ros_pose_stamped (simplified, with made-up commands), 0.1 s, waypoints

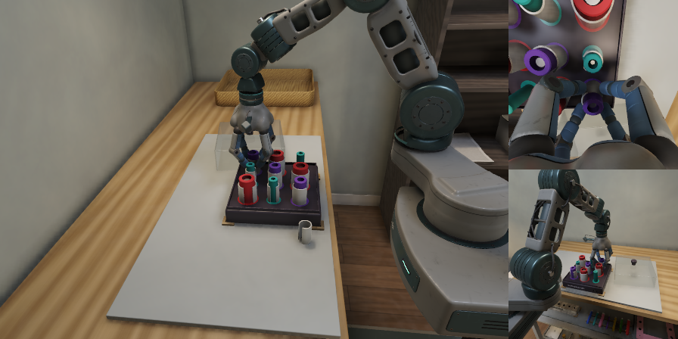R 488 -256 96, 1 0 -100, 71 -70 1, 35, tips 0 -28 157, 27 0 158, 0 26 157, -27 0 157. Base. Camera 370 536 552, 12 -84 -52, -99 -12 -4
pose: {position: {x: 0.4885, y: -0.2559, z: 0.0965}, orientation: {x: 0.923, y: 0.384, z: 0.006, w: 0.001}}
gripper: {position: 0.0355}
thumb: {thumb_x: 0.0000, thumb_y: -0.0282, thumb_z: 0.1568}
index: {index_x: 0.0271, index_y: 0.0000, index_z: 0.1578}
middle: {middle_x: 0.0000, middle_y: 0.0263, middle_z: 0.1574}
ring: {ring_x: -0.0273, ring_y: 0.0000, ring_z: 0.1574}
base: {forward: 0.0000, left: 0.0000, turn_left: 0.000}

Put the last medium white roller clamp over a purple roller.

pose: {position: {x: 0.4885, y: -0.2559, z: 0.1069}, orientation: {x: 0.923, y: 0.384, z: 0.006, w: 0.000}}
gripper: {position: 0.0454}
thumb: {thumb_x: 0.0000, thumb_y: -0.0343, thumb_z: 0.1569}
index: {index_x: 0.0342, index_y: 0.0000, index_z: 0.1571}
middle: {middle_x: 0.0000, middle_y: 0.0333, middle_z: 0.1575}
ring: {ring_x: -0.0345, ring_y: 0.0000, ring_z: 0.1575}
base: {forward: 0.0000, left: 0.0000, turn_left: 0.001}
